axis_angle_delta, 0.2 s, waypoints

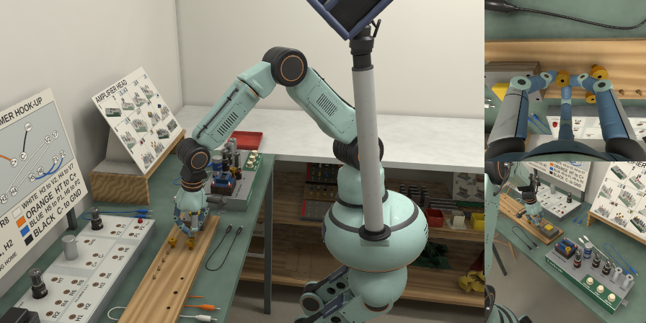R 407 324 907, 10 -2 -99, 41 91 3, 15, tips 0 -23 147, 9 9 145, -8 7 143. Base. Camera -87 1375 1668, 27 -86 -42, -96 -29 -1

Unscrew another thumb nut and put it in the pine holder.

position: -0.1 0.0 -0.3; rotation: -0.17 0.72 0.68 0.1; gripper: 0.0; thumb: -0.1 1.0 -0.4; index: -0.2 -0.6 -0.2; middle: 0.1 -0.3 -0.1
base: 0.0 0.0 0.0
